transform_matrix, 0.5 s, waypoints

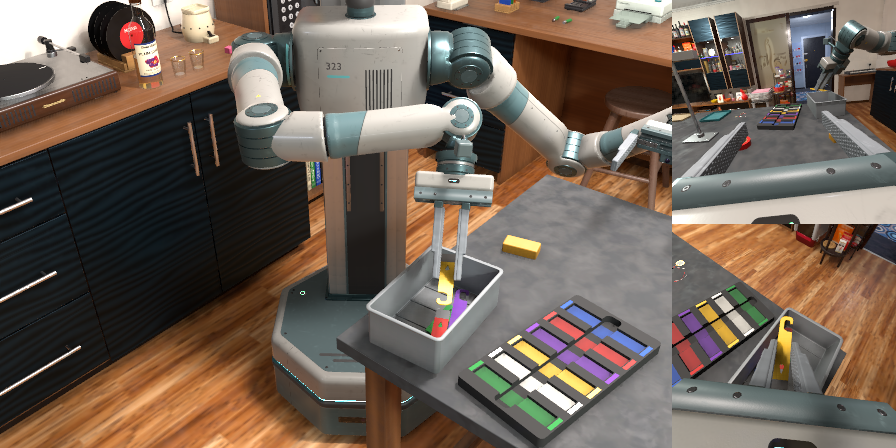R 664 168 124, 64 -8 -77, -13 -99 -1, 23. L 383 577 156, 83 -55 -7, -55 -83 3, 128. Camera 1592 73 837, -83 -8 -55, -7 100 -4
right matrix: 0.759 -0.134 0.637 0.664 -0.106 -0.991 -0.082 0.168 0.642 -0.005 -0.767 0.124; gripper: 0.023
left matrix: 0.075 -0.550 0.832 0.383 -0.012 -0.835 -0.551 0.577 0.997 0.031 -0.070 0.156; gripper: 0.128

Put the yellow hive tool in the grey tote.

right matrix: 0.760 -0.158 0.631 0.657 -0.126 -0.987 -0.096 0.163 0.638 -0.007 -0.770 0.081; gripper: 0.000
left matrix: 0.074 -0.550 0.832 0.383 -0.014 -0.835 -0.550 0.577 0.997 0.029 -0.070 0.156
